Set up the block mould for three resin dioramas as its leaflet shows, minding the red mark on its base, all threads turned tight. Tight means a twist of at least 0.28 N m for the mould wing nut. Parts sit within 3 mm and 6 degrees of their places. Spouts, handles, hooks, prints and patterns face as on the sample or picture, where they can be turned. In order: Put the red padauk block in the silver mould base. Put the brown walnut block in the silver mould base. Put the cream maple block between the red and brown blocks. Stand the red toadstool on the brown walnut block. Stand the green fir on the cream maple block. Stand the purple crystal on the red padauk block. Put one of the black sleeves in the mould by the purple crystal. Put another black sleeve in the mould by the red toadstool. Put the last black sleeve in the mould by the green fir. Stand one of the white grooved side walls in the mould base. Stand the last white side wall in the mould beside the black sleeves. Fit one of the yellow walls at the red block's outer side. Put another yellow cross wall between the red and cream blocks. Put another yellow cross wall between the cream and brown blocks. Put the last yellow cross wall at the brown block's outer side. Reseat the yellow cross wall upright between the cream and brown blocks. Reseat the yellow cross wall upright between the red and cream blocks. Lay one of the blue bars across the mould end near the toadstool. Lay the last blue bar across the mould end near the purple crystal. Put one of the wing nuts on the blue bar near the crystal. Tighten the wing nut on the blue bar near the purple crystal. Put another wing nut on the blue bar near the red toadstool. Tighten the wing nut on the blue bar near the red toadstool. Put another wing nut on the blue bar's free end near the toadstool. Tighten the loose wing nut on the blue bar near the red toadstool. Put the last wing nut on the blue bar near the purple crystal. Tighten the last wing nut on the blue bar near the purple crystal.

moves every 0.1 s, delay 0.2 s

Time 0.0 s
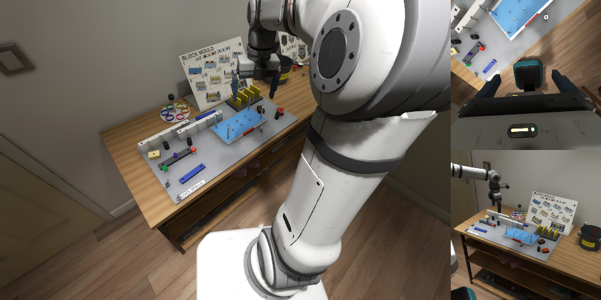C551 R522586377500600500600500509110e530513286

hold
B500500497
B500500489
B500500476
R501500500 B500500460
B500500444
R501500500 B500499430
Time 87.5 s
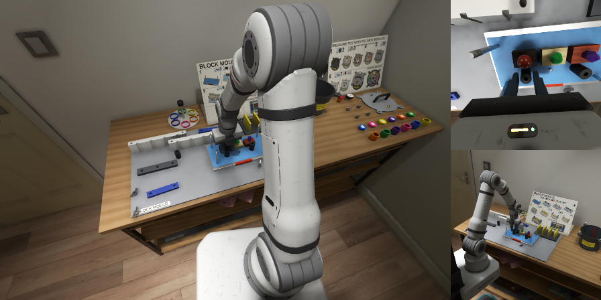C551 R500649374500600500595500530030e519522312

R464479501500500500506
R452494501
R447504501
R446509501
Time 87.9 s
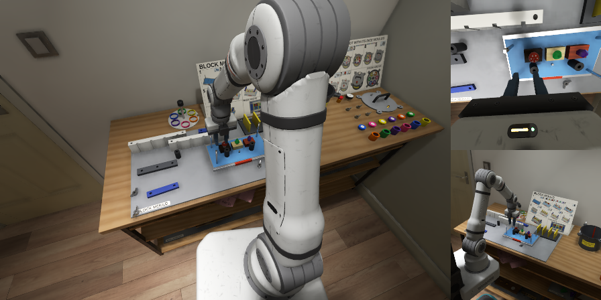C551 R492638375500600500595500530032e517520307

R446510501
R447510501
R447510501
R449513501
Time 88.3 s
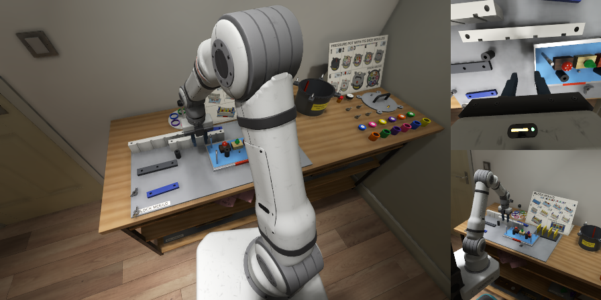C551 R467641375500600500595500530036e503526313

R455516501
R470517501
R485516500
R496510500
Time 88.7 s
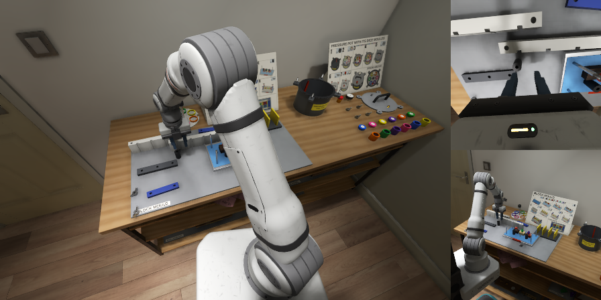C551 R447647376500600500595500530036e492534318

hold
hold
hold
hold
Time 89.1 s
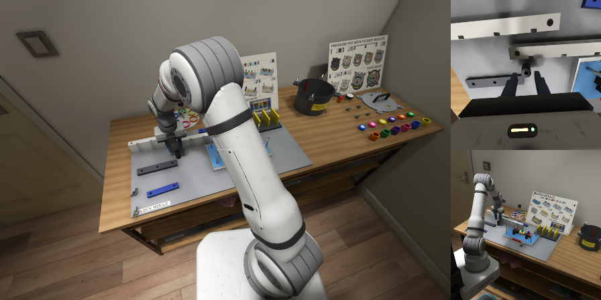C551 R444650376500600500595500530036e491535319

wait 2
R500507500
R500515501
R500519501
R500517500
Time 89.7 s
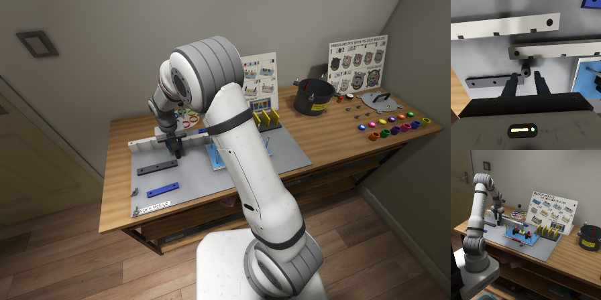C551 R444652376500600500595500530036e490536320

R500511499
hold
hold
R500500500500500500481
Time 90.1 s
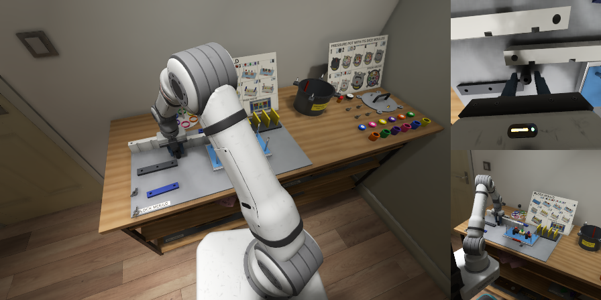C551 R444658376500600500595500530036e489539322

R500500500
hold
hold
hold
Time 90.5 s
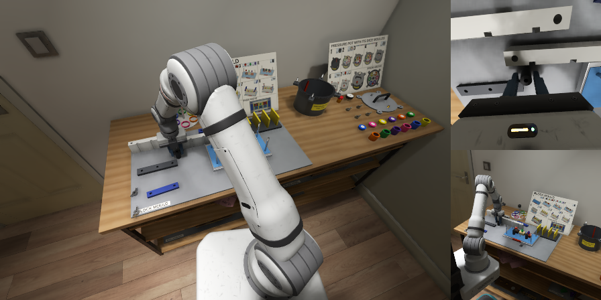C551 R444658376500600500595500530024e489539322

hold
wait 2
R503492500
R507482500
R518471501
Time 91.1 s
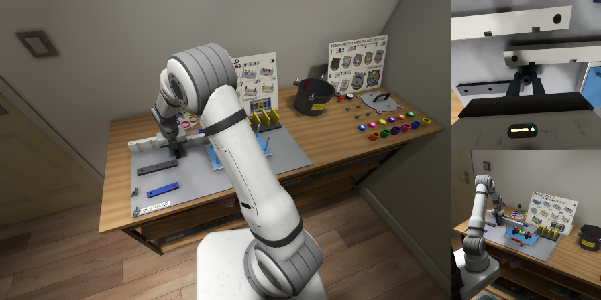C551 R445657376500600500595500530023e489538321

R529464501
R538461502
R543462502
R544464502
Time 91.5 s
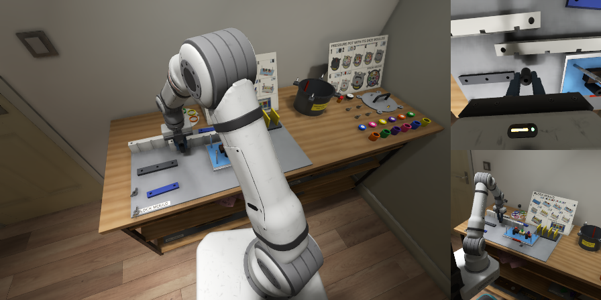C551 R456643376499600500595500530023e499529315

R545465502
R547470502
R550477503
R553493503
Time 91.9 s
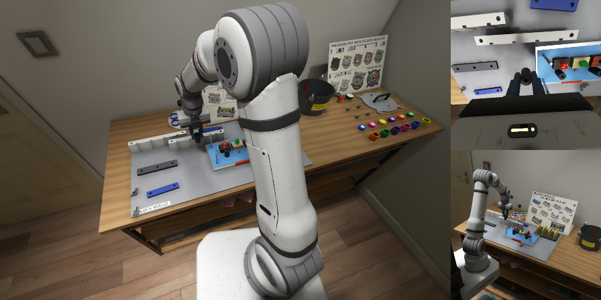C551 R475629377499600500595500530023e512521307

R555507503
R554517503
R552521503
R546528501
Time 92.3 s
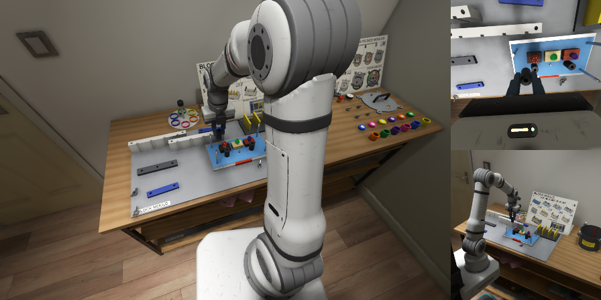C551 R498630378499600500595501530023e521519305

R538534501
R524533501
R512528501
R504519500
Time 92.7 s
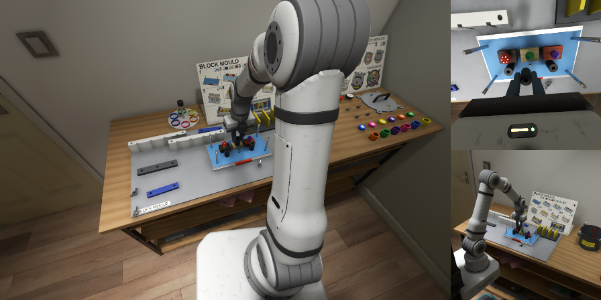C551 R513643379500600500595500530023e525521311

R501511500
R500505500
R499503500
hold
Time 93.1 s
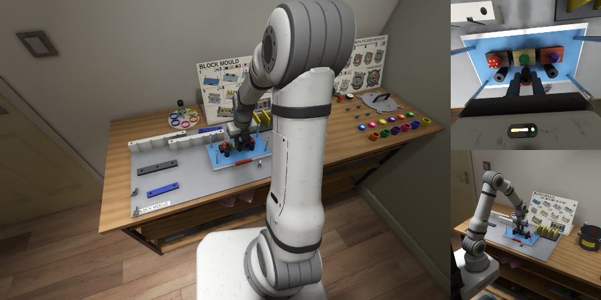C551 R515649379500600500595500530023e525523315

hold
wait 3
R500501499
R500503499
R500505499
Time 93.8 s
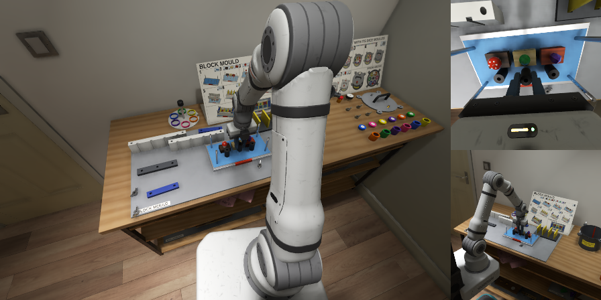C551 R514649379500600500595500530023e525524316

R500505500
R500505500
R500505500
R501504500
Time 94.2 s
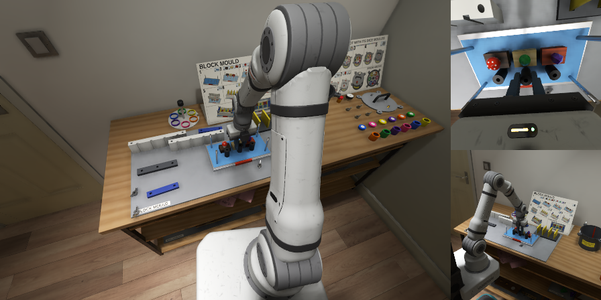C551 R514651379500600500595500530023e525524317

R500504500
R500503500
R500502500
hold
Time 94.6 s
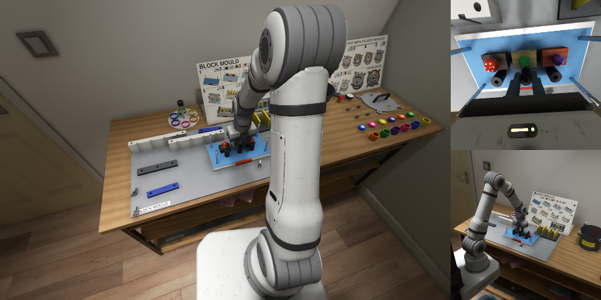C551 R515653379500600500595500530023e524525318

hold
R500501500500500500510
R500501500500500500507
hold
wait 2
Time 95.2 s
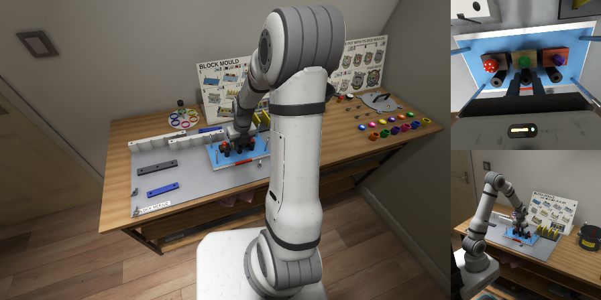C551 R515654379500600500595500530029e524525319

hold
R500491500
R500480500
R498467501500497500500
R493460503500492500500
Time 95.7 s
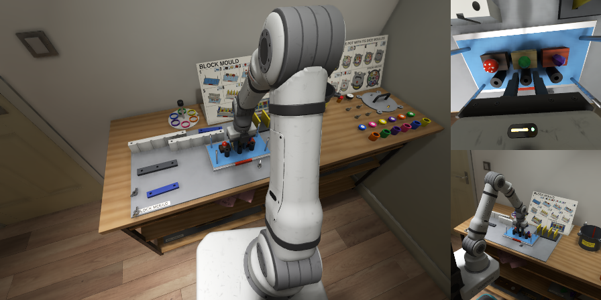C551 R515651379500600500595500530030e525524316

R480463508500480500500
R468471513500467500504
R459483518500458500500
R456491519499454500500
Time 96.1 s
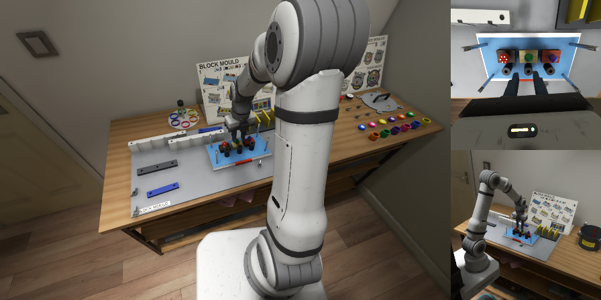C551 R509636381500600500587500549030e523521310

R455496519499453500500
R455496519500452501500
R456496519500452501500
R458500518500455501500
